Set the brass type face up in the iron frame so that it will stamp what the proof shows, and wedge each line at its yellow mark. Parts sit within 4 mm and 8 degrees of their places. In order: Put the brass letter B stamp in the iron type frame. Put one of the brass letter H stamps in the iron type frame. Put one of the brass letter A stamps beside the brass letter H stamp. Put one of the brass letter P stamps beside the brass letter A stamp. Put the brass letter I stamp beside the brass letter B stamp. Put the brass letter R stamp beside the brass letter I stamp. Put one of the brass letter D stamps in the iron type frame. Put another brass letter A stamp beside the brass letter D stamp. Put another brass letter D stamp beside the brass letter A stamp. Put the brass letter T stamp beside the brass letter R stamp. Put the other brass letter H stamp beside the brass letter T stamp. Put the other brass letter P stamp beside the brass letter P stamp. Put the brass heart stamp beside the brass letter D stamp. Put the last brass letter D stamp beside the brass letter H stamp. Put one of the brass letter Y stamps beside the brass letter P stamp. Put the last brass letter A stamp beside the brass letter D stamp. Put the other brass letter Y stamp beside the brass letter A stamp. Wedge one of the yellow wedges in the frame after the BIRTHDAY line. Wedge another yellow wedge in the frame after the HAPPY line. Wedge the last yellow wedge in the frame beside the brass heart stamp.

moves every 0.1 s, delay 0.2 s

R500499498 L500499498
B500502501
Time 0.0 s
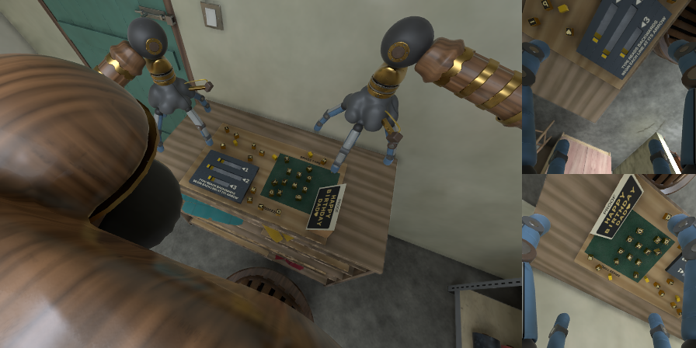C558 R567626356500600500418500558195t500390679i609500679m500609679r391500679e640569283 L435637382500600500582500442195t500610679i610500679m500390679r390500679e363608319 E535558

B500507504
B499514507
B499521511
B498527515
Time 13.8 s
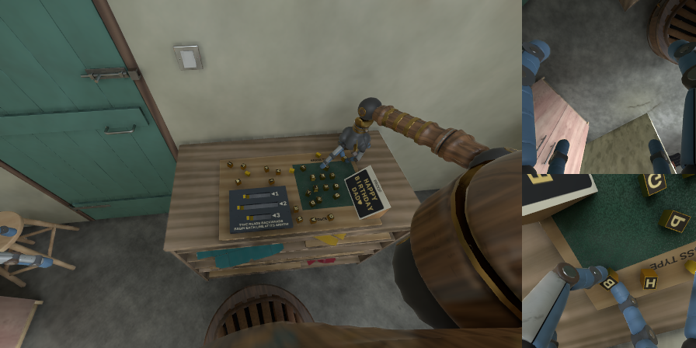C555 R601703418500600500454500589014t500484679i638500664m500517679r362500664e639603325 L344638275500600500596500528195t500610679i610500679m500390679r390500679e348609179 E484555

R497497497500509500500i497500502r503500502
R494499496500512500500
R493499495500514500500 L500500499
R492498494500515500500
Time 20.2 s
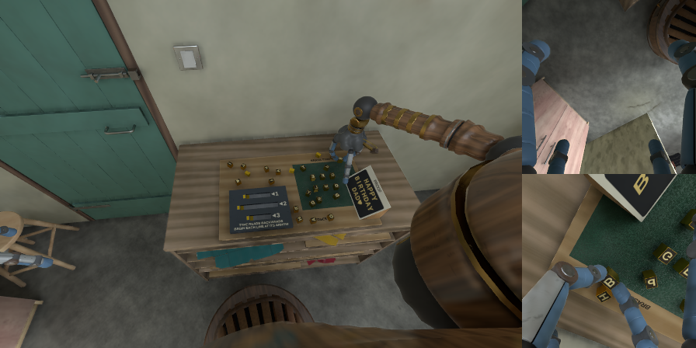C555 R592696411500600500401500512018t500482679i637500665m500519679r363500665e643593325 L344638275500600500596500528195t500610679i610500679m500390679r390500679e348609179 E484555

R463492473500517500500i496500503r504500503e498504501
R462496471499518500500i494500504r506500504
R461498471499518501500
R461500471500517501500
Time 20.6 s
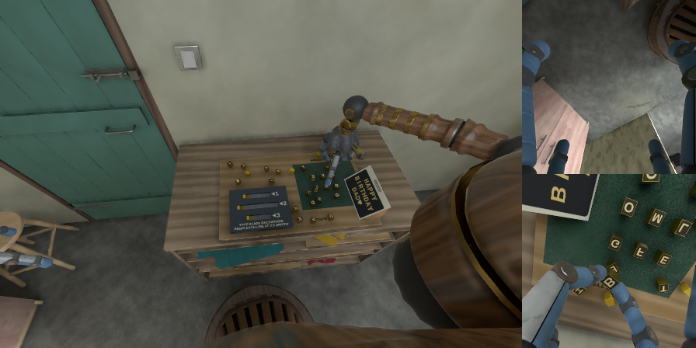C555 R578689401500600501407500538018t500482679i635500666m500519679r365500666e644592325 L344638275500600500596500528195t500610679i610500679m500390679r390500679e348609179 E484555

R462500471500517500500
R461500471499517500500e488515508
R461499472499518501500e487515509
R462499472499518501500e486518508
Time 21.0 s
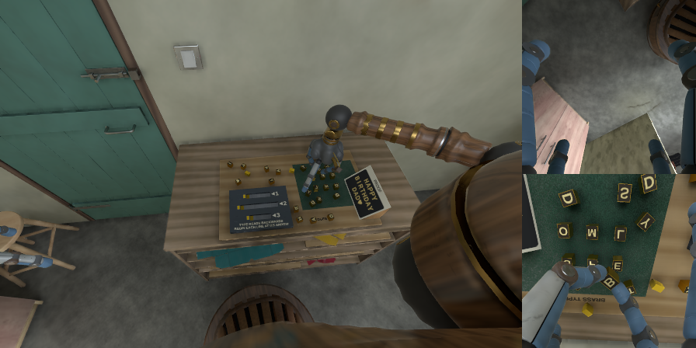C555 R561689389501600501421500562018t500482679i630500670m500519679r370500670e641599325 L344638275500600500596500528195t500610679i610500679m500390679r390500679e348609179 E484555

R462499472500517500500e484521508
R462500471500517500500e481522509
R462500471500517500500e479523509
R462500472500518500500e477524509
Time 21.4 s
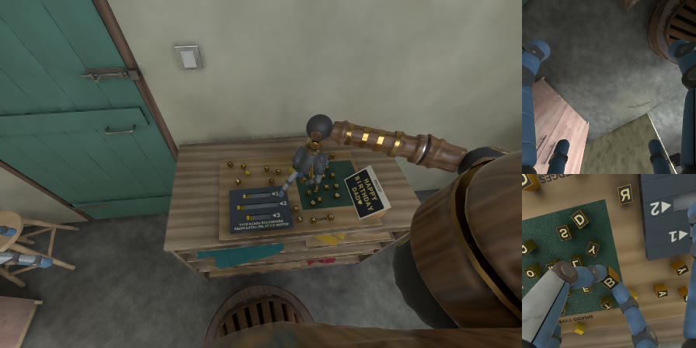C555 R543689376501600501441500581018t500482679i630500670m500519679r370500670e635607329 L344638275500600500596500528195t500610679i610500679m500390679r390500679e348609179 E484555

R462501472499518501500e475526508
R465503473499517501500e475526506
R469505476500516501500e475525504
R477507482500515500500
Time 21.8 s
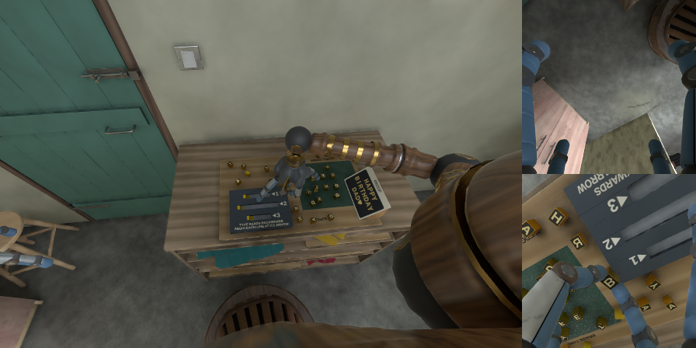C555 R526689364501600500465500594018t500482679i630500670m500519679r370500670e625618332 L344638275500600500596500528195t500610679i610500679m500390679r390500679e348609179 E484555

R486509488500512500500
R494513494500507501500
R500515498
R502510499
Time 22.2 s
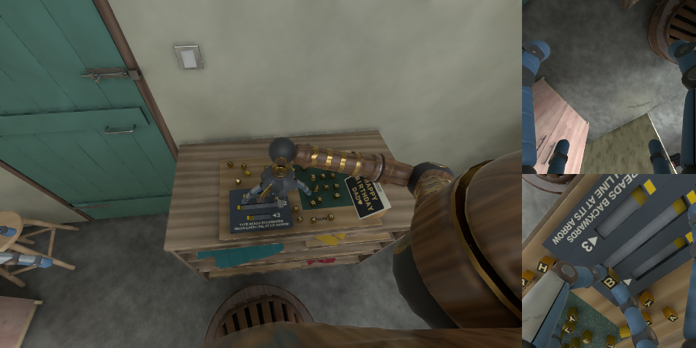C555 R516693356501600500487500599018t500482679i630500670m500519679r370500670e617627333 L344638275500600500596500528195t500610679i610500679m500390679r390500679e348609179 E484555

hold
hold
R501499500
hold
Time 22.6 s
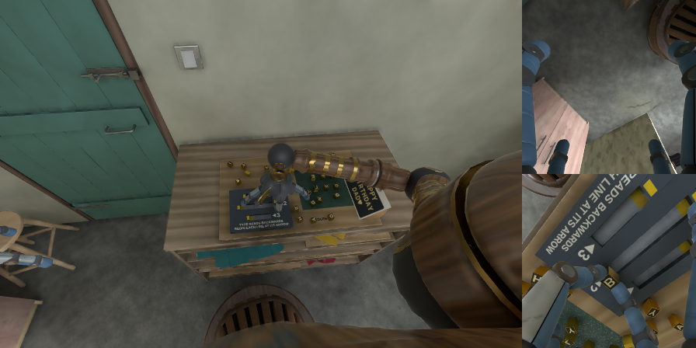C555 R515697355500600500489500599018t500482679i630500670m500519679r370500670e616630331 L344638275500600500596500528195t500610679i610500679m500390679r390500679e348609179 E484555

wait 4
R503502501500501500500
R505504501
R504505500
R503506500
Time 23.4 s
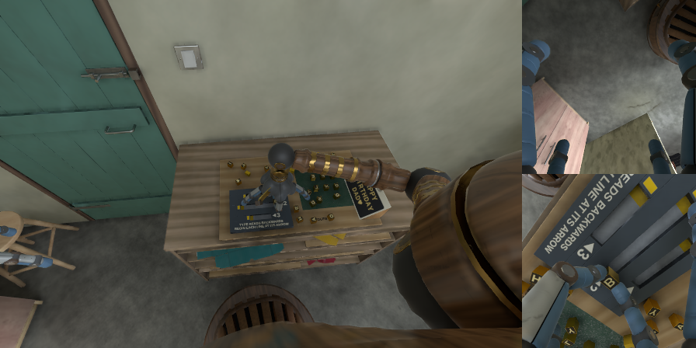C555 R515697356500600500490500599018t500482679i630500670m500519679r370500670e616630331 L344638275500600500596500528195t500610679i610500679m500390679r390500679e348609179 E484555

R503505500
R503503499
hold
hold
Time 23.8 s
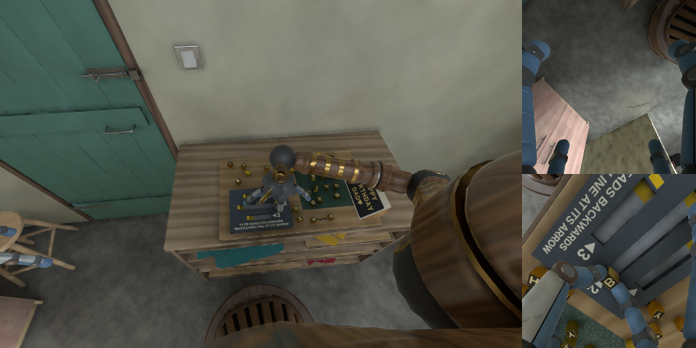C555 R517700356500600500490500600018t500482679i630500670m500519679r370500670e617630330 L344638275500600500596500528195t500610679i610500679m500390679r390500679e348609179 E484555

hold
R501500500t500502499m500497499
Rt500499500m500499500
Rm500501500
